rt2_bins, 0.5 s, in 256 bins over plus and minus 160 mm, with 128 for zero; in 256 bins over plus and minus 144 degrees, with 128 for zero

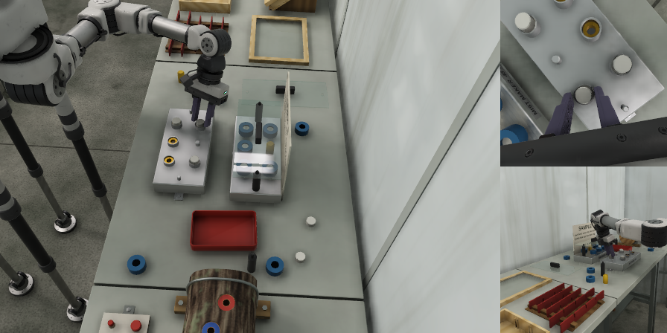R 535 222 67, -7 -36 -93, -98 17 1, 32. Base. Camera 926 -575 968, -18 60 -78, 94 33 4

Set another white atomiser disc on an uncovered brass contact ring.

0 128 128 149 128 128 128 181 128 128 128
